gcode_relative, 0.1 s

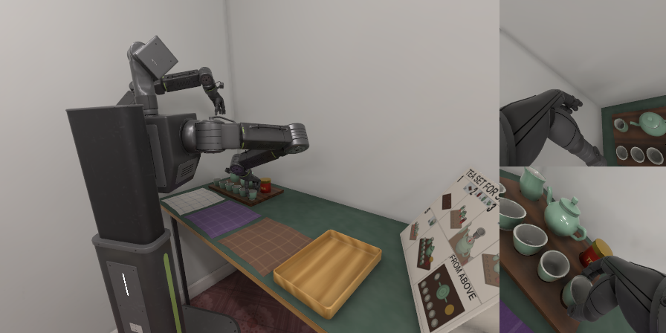R 434 -212 50, 0 0 -100, 93 -37 0, 40, tips 12 12 105, 20 65 105, 6 65 106, -9 35 47, -18 35 43. L 568 -18 439, 0 0 -100, -100 0 0, 81, tips 13 10 103, 18 -89 104, 3 -90 105, -11 -90 102, -24 -88 86. Base. Camera -581 -550 483, 91 31 -27, 30 -95 -6

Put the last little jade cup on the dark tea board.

T1 G91 G1 X-0.8 Y-0.3 Z-0.5 A0.0 B0.0 C0.0 S25.7
